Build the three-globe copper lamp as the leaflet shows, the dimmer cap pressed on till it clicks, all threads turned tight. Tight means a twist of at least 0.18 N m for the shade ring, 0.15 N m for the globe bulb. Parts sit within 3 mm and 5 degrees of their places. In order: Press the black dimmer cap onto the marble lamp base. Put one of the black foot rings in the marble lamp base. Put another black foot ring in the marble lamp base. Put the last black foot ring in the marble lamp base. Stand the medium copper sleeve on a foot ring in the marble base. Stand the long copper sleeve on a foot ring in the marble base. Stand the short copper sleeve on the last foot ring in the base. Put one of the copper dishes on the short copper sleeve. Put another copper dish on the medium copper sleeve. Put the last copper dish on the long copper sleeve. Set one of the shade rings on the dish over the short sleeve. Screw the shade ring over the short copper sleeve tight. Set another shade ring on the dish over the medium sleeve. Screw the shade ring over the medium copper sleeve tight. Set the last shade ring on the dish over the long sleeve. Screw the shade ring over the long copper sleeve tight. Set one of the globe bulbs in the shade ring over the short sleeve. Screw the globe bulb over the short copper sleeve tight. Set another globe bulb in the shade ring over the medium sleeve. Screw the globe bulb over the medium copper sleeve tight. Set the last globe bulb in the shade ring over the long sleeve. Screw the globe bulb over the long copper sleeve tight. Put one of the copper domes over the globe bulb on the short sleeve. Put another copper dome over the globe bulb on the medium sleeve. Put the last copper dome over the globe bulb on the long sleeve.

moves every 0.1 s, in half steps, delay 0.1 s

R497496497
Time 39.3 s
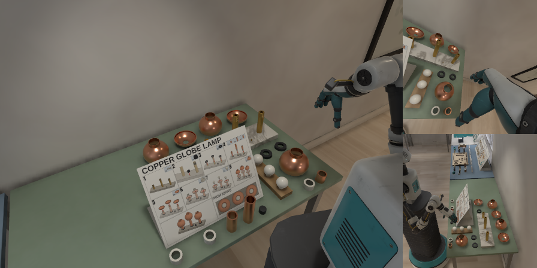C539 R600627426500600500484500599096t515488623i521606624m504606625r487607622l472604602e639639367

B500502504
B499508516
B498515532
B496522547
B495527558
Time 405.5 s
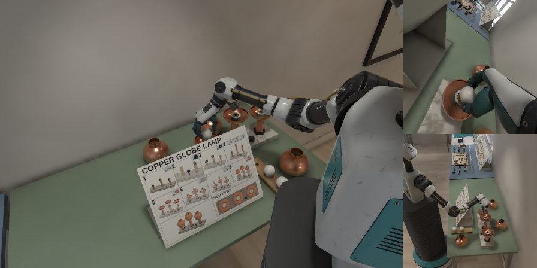C539 R498675466501600500403501476036t515520624i524571626m507571626r490541558l479540553e581625422

R502496496502592501500l500501499
R502496496503594499500
R502496496501594498500t504522495i498488497r500501499
R502496496500588500500
R501496498502576501500t504518496i498489498m500490497
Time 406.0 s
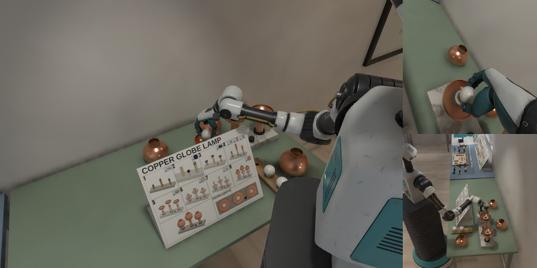C539 R498675466500600500414500552036t514520624i524571625m506571625r490542556l478541551e588634413

R502494496503550499500t501508499i499495499m500496499
R500496496501520498500t499499500i500501500m500501500r500499500
R499496497501482498500t499497500i500502500m500503500
R501496498501454498500t500495500i500504500m500504500
R501496498501430498500t501494500i500507500m500506500r500498502l500500502
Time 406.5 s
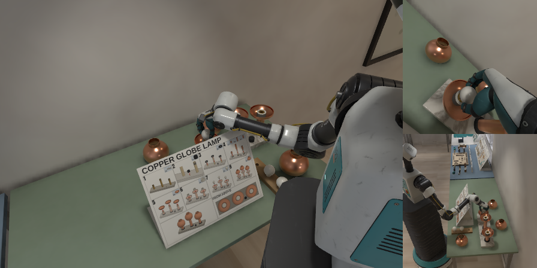C539 R498675466499600500435500576040t514518625i524574626m506574626r490542556l478541551e583639407

R501496498500416500500t501497500i500505500r500499506l500499503
R500496500500406500500m500502500r500500505l501498506
R500496500499406502500t500501500r500500504
R498494499499408502500i500499500l500500503
R501496498500408500500r500500502l500500502
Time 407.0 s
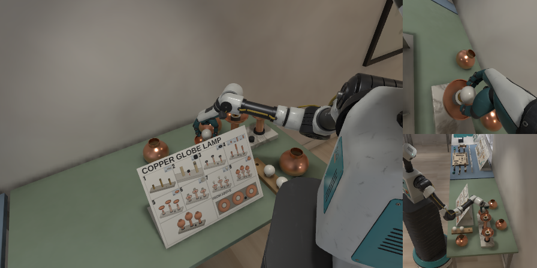C539 R498675466500600500401500517050t515514624i524579626m506579626r490541562l479539556e588629418

R501496498500404500500r500500502l500500502
R499496497500402500500
R497494496499408502500t500505500i500494500m500494500r500500502
R498494495500418500500
R501496494498438499500t500505500i500494500m500494500
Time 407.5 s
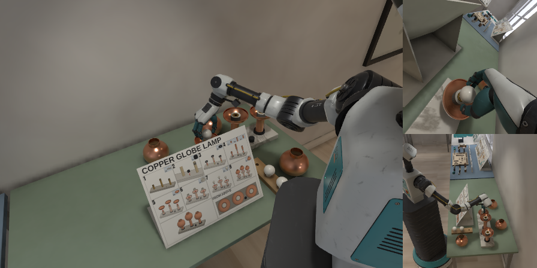C539 R498675466500600501419500442047t515515625i524577626m506578626r490540565l478539559e569623423

R501496494499466497500t500504500i500498500m500494500
R503496495501500498500t500500499m500494500
R504496497503536499500t500508499i499495499m500497499
R505496498500564500500t500517497i499491498m500495497r500500497l501500498
R505496498500584500500t502524495i499489497m499491496
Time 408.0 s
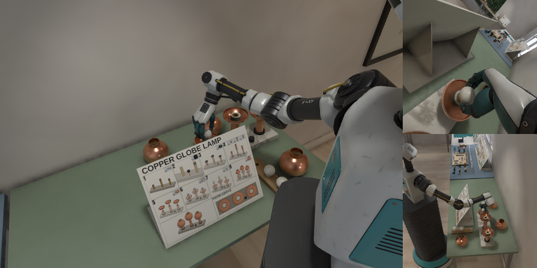C539 R498675466500600501431500428039t515518624i524572626m506571626r490540566l478539559e561620423

R503496499500596500500t503522495i499489497m499490496r500500497l501500497
R500494496500596500500t503521495i498487497m499488496r500500497
R500494496499594502500l500500498
R500494496501594503500t503521495r500500497l500500498
R499494497502594501500
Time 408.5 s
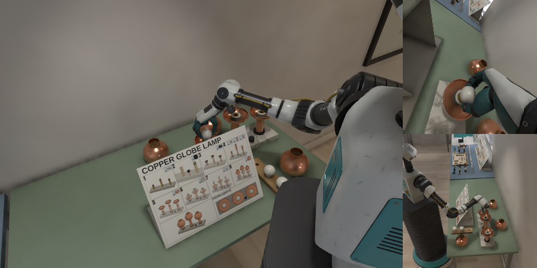C539 R498676466501600500400501494036t514521624i524572625m506572625r491540561l479539556e585626421

R499494497502594501500t504521495r499500497l500501498
R499494497502594501500
R501494498502588501500
R499494497502574501500t502516496i499490498m500491497r500501499l500500499
R499494497502546501500t500505499i500497499m500497499r500501500
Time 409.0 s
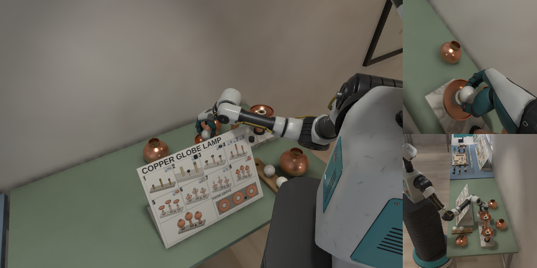C539 R498676466500600500424500565036t515521624i524572625m505572625r490540558l478540553e586637410

R499494497502514501500t500499500i500501500m500501500r500500501l500500501
R501494498500476500500t501497500i500503500m500503500
R501494498500448500500t501496500i500505500m500505500
R501494498500426500500t501495500i500506500m500506500r500500502l501499502
R501496498500414500500t500497500i500504500l501498503
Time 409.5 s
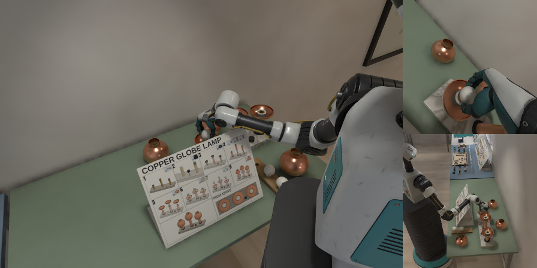C539 R498675466500600500426500567043t515517624i524575625m505575625r490540559l478540553e585637409

R499496497500406500500t500499500m501502500r500501504
R499496497502406501500m501500500r500500504l501499503
R499494497501406503500r500500503l500500502
R499496497499408502500r500500502
R498496499500406500500r500500502l500500501
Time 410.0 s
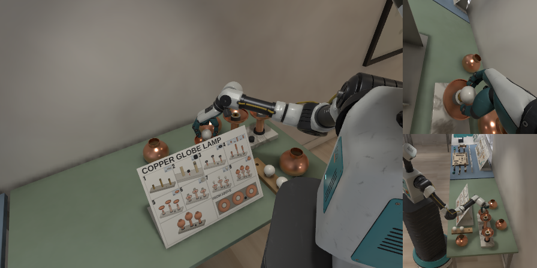C539 R498676466501600501400501498049t515514624i524579625m506579625r490540564l479538558e586627420

R497496496498404499500t500501500i500499500m500498500r500500502l500501502
R497494496500408500500t500505500i500495500m500495500
R498494495499420502500m500495500
R501494494500444500500t500505500i500495500m500495500
R502494492498472499500t500504500i500495500m500495500
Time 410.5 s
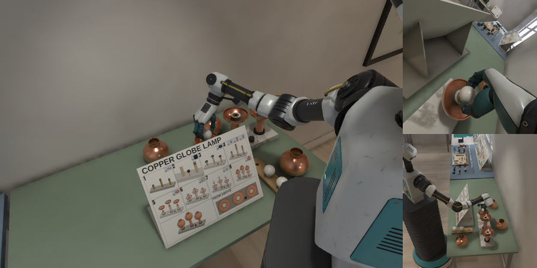C539 R498676466499600501429500430042t515518624i524575625m506575625r490540566l478539560e562621423

R503496495501508498500t500499500i500495500m500495500
R504496497501542498500i500498500m500499500
R504496500501570498500t500510498i499497499m500497498r500500499l501500499
R504498500500586500500t501519496i499493498m500493497r500500497l501500497
R503496499500596500500t502523495i498490497m499489496
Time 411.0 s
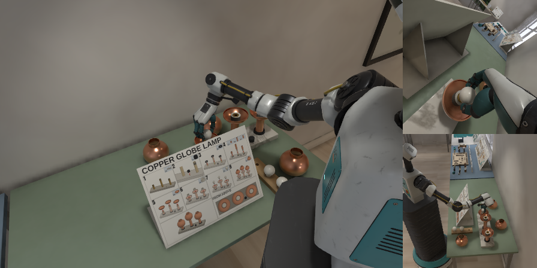C539 R498676466500600500421501439039t515518624i524572626m506572626r490540566l479539560e567622423

R502496496499596502500i499489498r500500497l501500497
R499496497501596503500i498488498m499487497r500500497l500500498
R499494497502592501500l500500498
R499496497502594501500m500488496r500500497l500500498
R501496498502594501500
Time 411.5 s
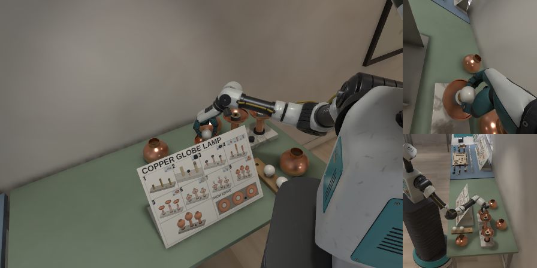C539 R498676466500600500401500513036t515520624i524572626m506572626r490540561l479540555e588628419

R501496498502594501500r500501497l500501498
R501496498500584500500
R501494498500568500500t501513498i499492499m500492498r500500499l500500499
R501494498501538498500t500503500i500498500m500498500r500499501l500499501
R501496498503506499500t500499500i500502500m500502500
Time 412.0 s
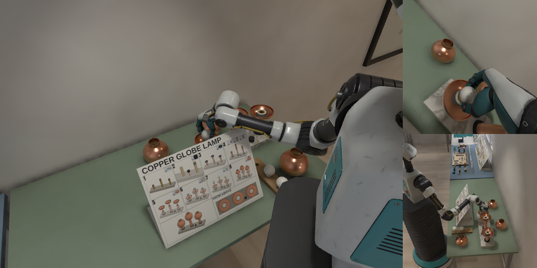C539 R498676466499600499434500575036t515520624i523572626m506572625r490541558l478540553e584639407

R501496498501470498500t500497500i500504500m500504500r500500501
R502496496500442500500t500495500i500507500m500507500r500500501l500500501
R501496498500422500500t500495500m500506500r500500502l500500503
R501498498500412500500t500498500i500503499m500503499l501500504
R499496497500406500500r500500502l501500504
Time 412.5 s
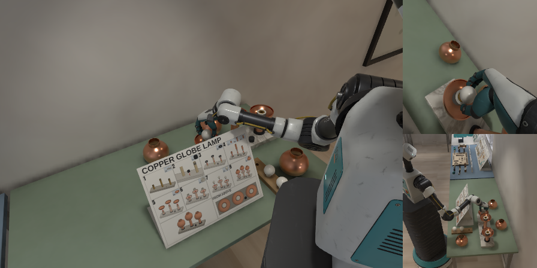C539 R498676466500600500416500555049t515514624i524578626m506579626r490540560l478539555e587635412

R499494497499408502500r500500502l500500502
R499494497499410502500r500500502l500500502
R499494497499410502500r500500502
R499496497500406500500r500500502
R497496496500404500500t500503500i500498500m500498500r500500503
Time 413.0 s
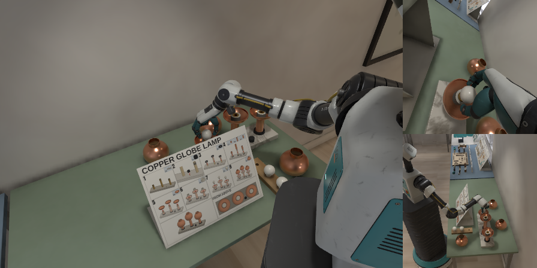C539 R498676466501600501402501481050t515514624i524579625m506579625r491540563l479539559e583626421

R497494496499408502500t500505500i500495500m500496500
R498494495499420502500t500505500m500496500
R501494494498446499500t500504500i500496500m500496500
Rt500504500i500496500m500496500
Rt500499500i500496500m500496500
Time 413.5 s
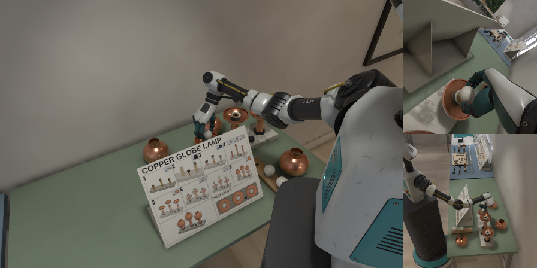C539 R498676466499600500436500423041t515518624i524574625m506575625r491540566l479539560e558619423

R503496495i500501500m500496500
Rt500507499i500498500m500498500r500500499
Rt501517497i499494499m500496498r500500497l500500497
Rt502523495i499491498m500493497l501500497
R502496496502508501500t501516497i499494499m500494498r500500497
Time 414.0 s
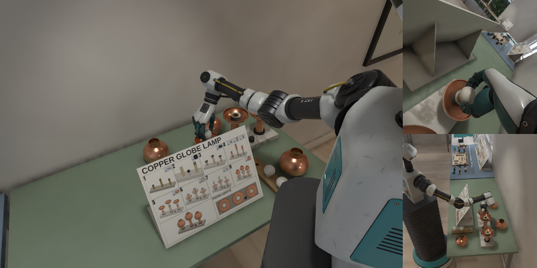C539 R498676466500600500438500422038t515519624i524572625m506572625r491540565l479539559e556618423

R502496496502532501500r500500497l501501498
R502496496502558501500t502516497i499493499l500500498
R502496496500580500500t502517496m500493498r499500497l500500498
R501496498500592500500t502519496i499491498m500492498r499500497l500500498
R501496498499596502500t502521495m500491497l500501498
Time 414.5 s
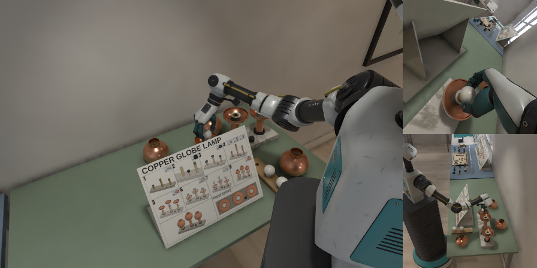C539 R498676466500600501416501446037t515520624i524572625m506572625r490540561l479540555e570623423

R500496496499594502500i499490498r500501498l500501498
R500496496500592500500r500501498l500501498
R499496497502592501500
R499496497502594501500
R501496498502592501500t504520495r500502499l500501499
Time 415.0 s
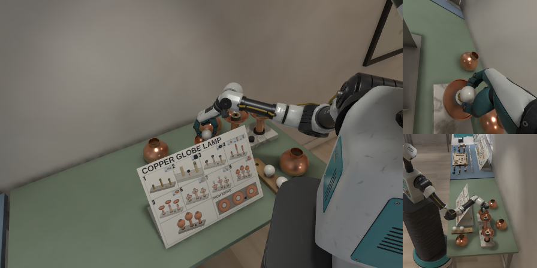C539 R498676466500600500403500523037t514521624i524572625m506572625r490541557l478541552e589629418

R501496498501588498500
R499496497501578498500t503517496i499492498m500492498
R499494497501550498500t500507499i499496499m500496499r500499500
R499494497501520498500t499499500i500501500m500501500l500499501
R500496500501482498500t500497500i500502500m500502500
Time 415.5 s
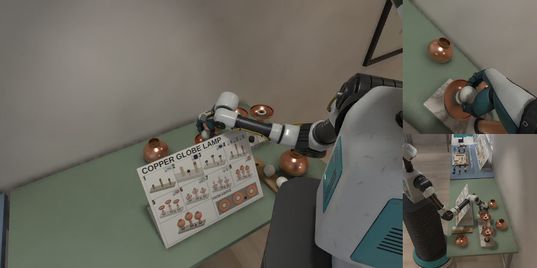C539 R498676466499600500437500578037t514521624i524573625m506573625r490542556l478542551e583640406

R501496498501452498500t500496500i500504500m500504500
R503496499501428498500t500496500i500504500m500504500
R501496498500416500500t500497500m500502500r500500501
R500496500500410500500t501499500i500502500m500501500r500500503l501499503
R500496500500408500500r500499504
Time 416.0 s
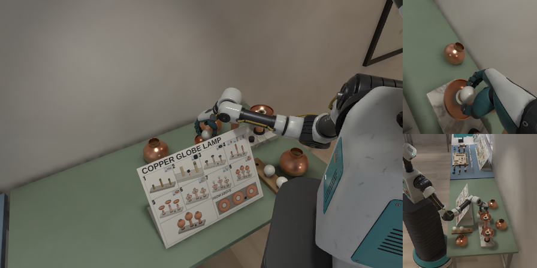C539 R498676465500600500411500546047t514515624i524578625m506578625r490541557l478541552e588633413

R498496499499408502500t501500500r500499507
R501496498499408502500l501498503
R501496498500404500500r500500504l501498503
R501494498500402500500m501501500
R497494496500406500500t500505500i500495500m501496500r500500502l500501503
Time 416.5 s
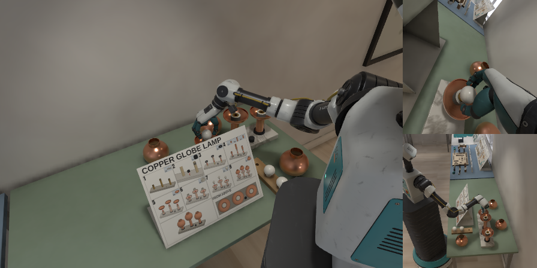C539 R498676466500600501404501471048t515515624i524579625m506578625r490540565l479538557e580625422

R498494495500418500500
R499496493498438499500i500495500m500496500
R501494494498466499500t500504500i500495500m500496500
R503496495500500500500t500499500i499500500m500496500
R504496497501536498500m500496500
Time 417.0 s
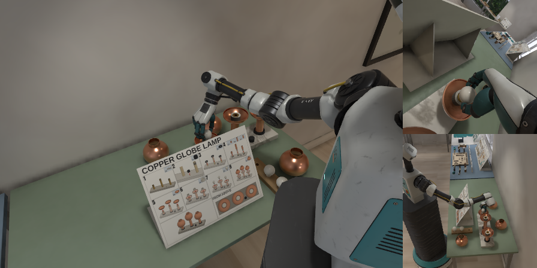C539 R498676466499600500437499422040t515518624i524573625m507573625r490540567l479539560e556618423

R504496497501564498500t500505500i499498500m500499500r500500499
R504496497501584498500t501513498i500493499m499495498r500500498l500500498
R504496497500594500500t502521496i499489498m499491497r500500497
R502496496499598502500t502521495i499488497m499489496r500500497l501500497
R500496496499594502500t503521495i499487497m500488496r500500497
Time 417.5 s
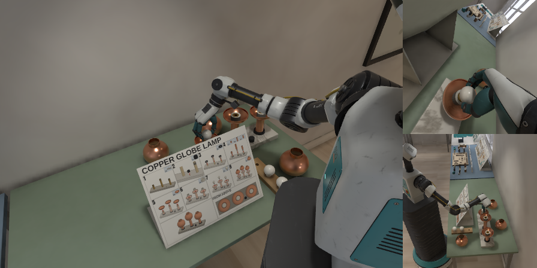C539 R498676466501600501407501463037t514520624i524573625m506572625r490540565l479539558e577625422

R500496496501594503500r500500497l501501498
R500496496502594501500r500500497l500500498
R500496496502596501500t504521495r500500497l500500498
R499496497500594500500
R499494497502588501500r500501497l500501498
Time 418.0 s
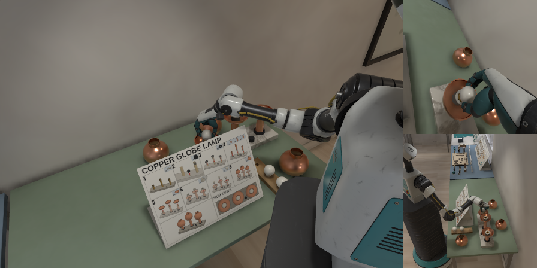C539 R498676466500600500408500540036t514521624i524572625m506572625r491540560l479540555e589632415

R499494497502574501500t504516497i498491499m500491498r500501498l500500498
R499494497502546501500t502505499i499497499m500497499r500500501l501500500
R501494498500514500500t502499500i500501500m500501500l500500501
R501496498501478498500t503497501i500504500m499503500
R501496498501450498500t503495500i500505500m499504500l500500501
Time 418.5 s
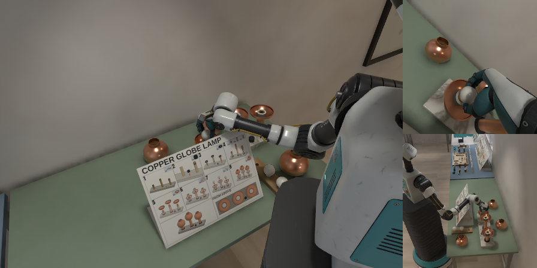C539 R498676466499600500437500578039t510519624i525573625m507574625r491540559l479540553e583640406

R501496498502426501500t503496500i499505500m500505500r500500502l500500502
R501496498500412500500m500503500l500500503
R501496498500406500500r500500502l500500503
R498494499499408502500t501500500r500500502
R498494499499410502500l500500502
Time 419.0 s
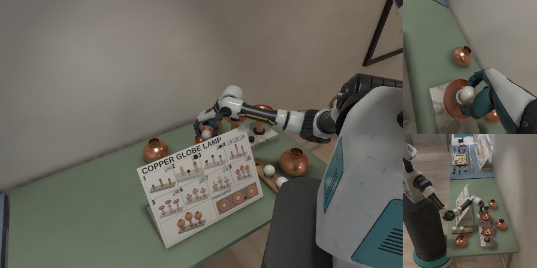C539 R498676466501600500404501528049t514515624i524579625m506579625r491540562l479540557e589631416

R499494497499408502500r499500502
R499496497500406500500r499500502
R499496497500404500500t500501500i500499500m500499500r500500503l501499501
R499494497500408500500t500505500i500495500m500495500
R500494496500418500500
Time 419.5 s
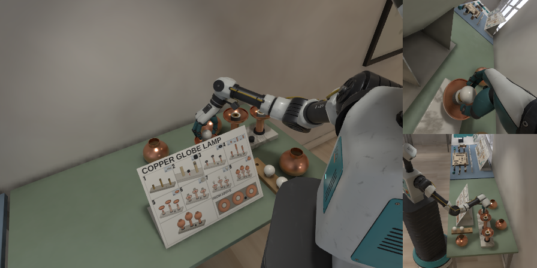C539 R498676466500600501412501453049t515515624i524579625m506579625r490540565l479540559e573624422

R501494494498444499500t500504500i500495500m500495500
R501494494498472499500t500504500i500498500m500495500
R503496495500502500500t500499500i500501500m500495500
R502496496503524499500t499501500i500499500m500499500
R504496497501550498500t500510498i500495499m500496498r500501498l500500499
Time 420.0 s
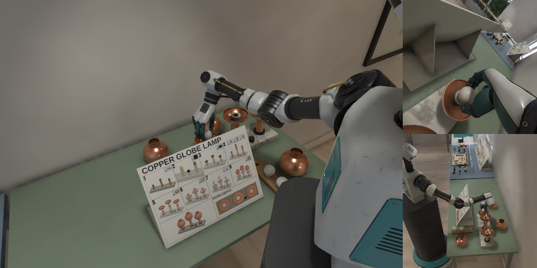C539 R498676466499600500436499423041t516517625i524574625m506572626r490540566l479539559e557618423

R503496499501574498500t502519496i499490498m500493497r500500497l500500497
R504498497500592500500t503523495i499489498m500490497
R502496496499598502500t505521496m499489497r500500497l501500497
R502494496501586503500t509521496i498489498m499488496r500500497
R499494497501564503500t511520496m499487496l501501498
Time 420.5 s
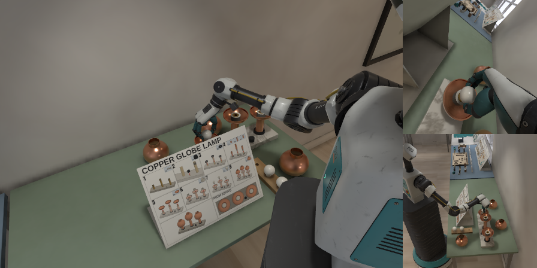C539 R498676466501600500404501472036t509521623i525572625m507573625r491540563l479539556e580625422

R499494497502556501500t515520496r499500497l500500498
R500494496500558500500t517520496i497489497l500500498
R501494494500564500500t518520496i497488497r500501497l500500498
R501494489499568502500
R500494487501568503500t520518496i497486497m500492497r500501498l500501498
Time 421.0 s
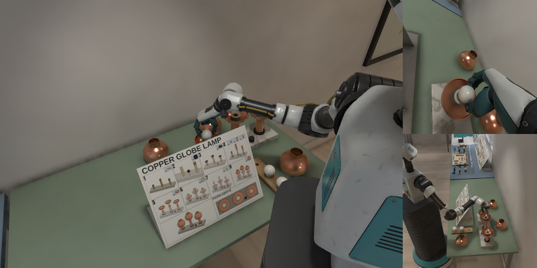C539 R498676467501600500403501523031t506524623i525572625m506569625r490540559l479540553e589629418

R499494486501568503500t510516496i498489497r499501499
R495492484500568500500
R494492486500568500500
R495492488500554500500r500501499l500501499
R495490488500532500500
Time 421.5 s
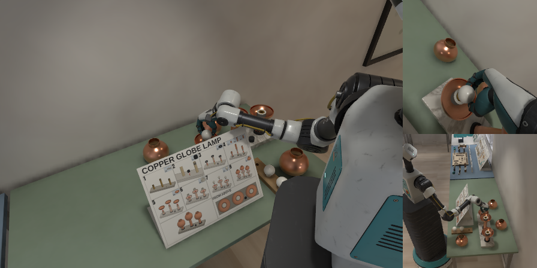C539 R499677467500600500429500570025t499529621i525571625m506568624r490541557l479541551e585638408

R495490488t516514498i498486498m500490498r500502499
hold
hold
Rt515514498i498487497
R493490487499502502500t513507500i498493498m500497498r500499502l500499501
Rt510494502i499504499m500507499r500499504l501498505
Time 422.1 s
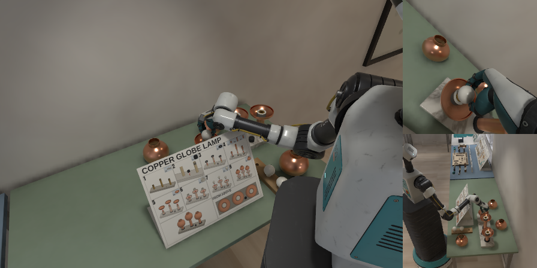C539 R499677467500600500439500579023t499530621i525570626m506567625r490543556l478542550e582640406

Rt515483503i500511500m500515500r500497507l501497506
Rt516481503i499511500m500515501r500498507l501499507
Rt512486501i499509500m500511500r500499505
Rt505494500i499503500m500503500
Rt501500500r500500502l500500501
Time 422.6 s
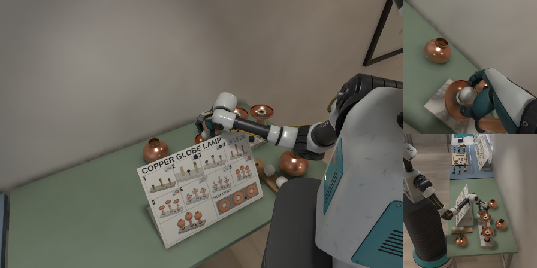C539 R498675465500600500439500579059t515510624i523583625m507584625r490540565l479539559e582640405

Ri500499500r500500501
Rm500499500
R502494496
R500484496
R500470496
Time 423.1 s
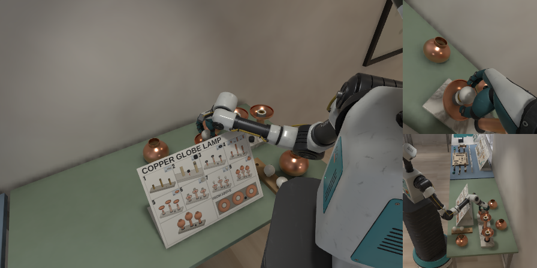C539 R498675466500600500439500580056t515511624i523582626m506583625r490540566l479539559e582640406

R499450497
R501436498t500499500i500501500m500501500
R499432488500496500500
R499434477500490500500
R497434462500484500500
